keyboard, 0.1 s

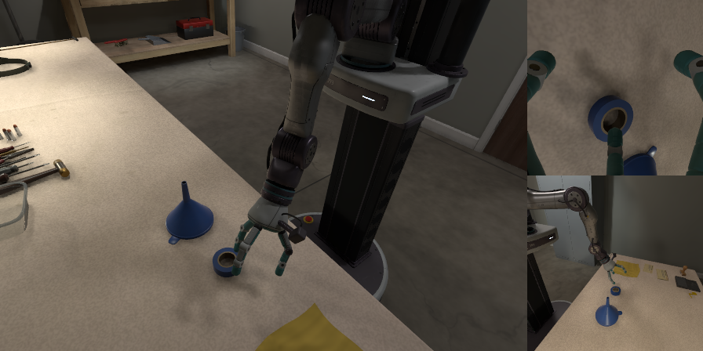R -3 489 350, -31 82 -49, -95 -29 12, 97, tips 0 -56 123, 48 28 123, -48 28 123. Camera 1304, 2 62 78, 100 -4 0

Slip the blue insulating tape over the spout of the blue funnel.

> a14 f6 w7 e2
